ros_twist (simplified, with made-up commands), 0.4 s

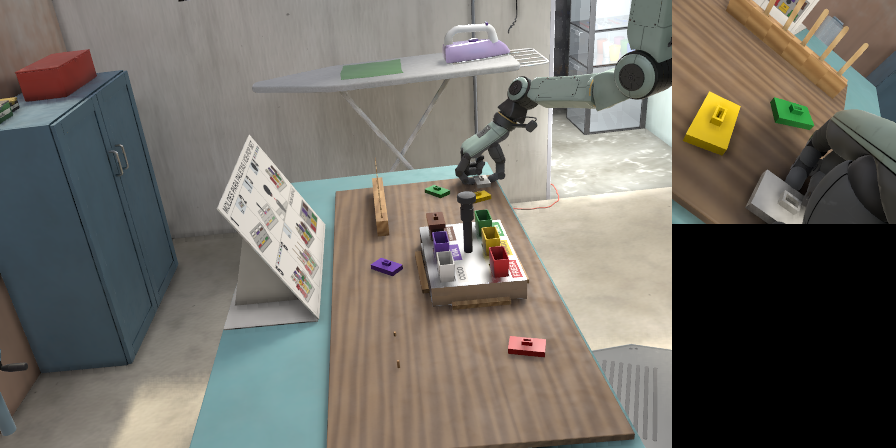R 473 -115 10, 0 0 -100, 90 43 0, 19, tips 22 29 129, 23 81 130, 8 52 89, -13 49 80. Base. Camera 102 1487 724, 41 -80 -44, -91 -40 -12

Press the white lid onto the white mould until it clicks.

twist: {linear: {x: 0.001, y: 0.029, z: 0.095}, angular: {x: 0.00, y: 0.00, z: 0.00}}
gripper: {position: 0.002}
thumb: {thumb_x: 0.000, thumb_y: 0.019, thumb_z: -0.005}
index: {index_x: 0.003, index_y: -0.017, index_z: -0.007}
middle: {middle_x: 0.000, middle_y: 0.000, middle_z: -0.015}
ring: {ring_x: 0.000, ring_y: 0.000, ring_z: -0.015}
cmd_vel: {linear: {x: 0.000, y: 0.000}, angular: {z: 0.000}}
